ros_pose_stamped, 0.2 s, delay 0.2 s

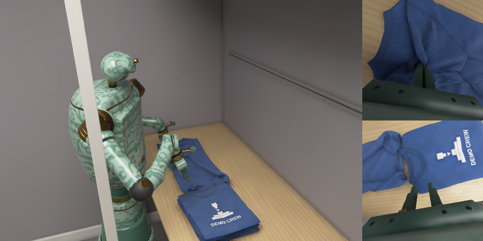R 374 -51 182, 29 17 -94, 50 -87 0, 28. L 175 491 37, 36 22 -90, 53 -85 1, 4. Base. Camera 653 -1358 1072, -20 89 -41, 98 20 -4
right_pose: {position: {x: 0.3735, y: -0.0506, z: 0.1822}, orientation: {x: -0.952, y: -0.253, z: -0.165, w: 0.045}}
right_gripper: {position: 0.0281}
left_pose: {position: {x: 0.1752, y: 0.4914, z: 0.0372}, orientation: {x: -0.938, y: -0.270, z: -0.211, w: 0.058}}
left_gripper: {position: 0.0036}
base: {forward: 0.0000, left: 0.0000, turn_left: 0.000}

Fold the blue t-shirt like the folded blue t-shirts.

right_pose: {position: {x: 0.3737, y: -0.0504, z: 0.1822}, orientation: {x: -0.952, y: -0.253, z: -0.165, w: 0.045}}
left_pose: {position: {x: 0.1706, y: 0.4900, z: 0.0325}, orientation: {x: -0.938, y: -0.269, z: -0.209, w: 0.057}}
left_gripper: {position: 0.0058}
base: {forward: 0.0000, left: -0.0001, turn_left: 0.000}
